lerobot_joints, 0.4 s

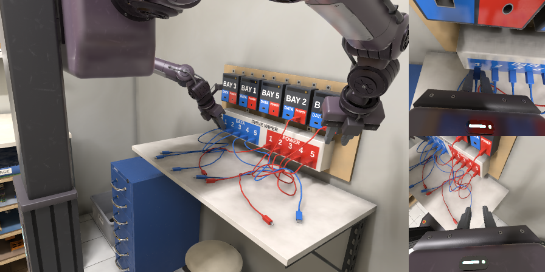R joints 79 99 -94 109 -43 18 59, 454 -393 241, 44 43 -79, 71 -71 0, 27. L joints 45 46 -71 91 -28 -44 97, 604 197 95, 62 0 -79, 0 -100 0, 15. Torso joints 860. Base. Camera -198 -738 453, 58 75 -31, 80 -59 5
{"right_j1.pos": 79.3, "right_j2.pos": 98.6, "right_j3.pos": -94.2, "right_j4.pos": 109.0, "right_j5.pos": -43.3, "right_j6.pos": 17.8, "right_j7.pos": 59.0, "right_grip.pos": 24, "left_j1.pos": 44.9, "left_j2.pos": 45.7, "left_j3.pos": -71.0, "left_j4.pos": 90.5, "left_j5.pos": -28.3, "left_j6.pos": -44.3, "left_j7.pos": 96.8, "left_grip.pos": 13, "t1.pos": 859.7, "forward.pos": 0.0, "left.pos": 0.0, "turn_left.pos": 0.0}

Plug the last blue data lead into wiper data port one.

{"right_j1.pos": 79.3, "right_j2.pos": 98.5, "right_j3.pos": -94.3, "right_j4.pos": 108.9, "right_j5.pos": -43.3, "right_j6.pos": 17.8, "right_j7.pos": 59.1, "right_grip.pos": 24, "left_j1.pos": 44.8, "left_j2.pos": 45.8, "left_j3.pos": -71.0, "left_j4.pos": 90.8, "left_j5.pos": -28.6, "left_j6.pos": -44.4, "left_j7.pos": 97.0, "left_grip.pos": 23, "t1.pos": 859.8, "forward.pos": -0.3, "left.pos": 0.0, "turn_left.pos": 0.0}
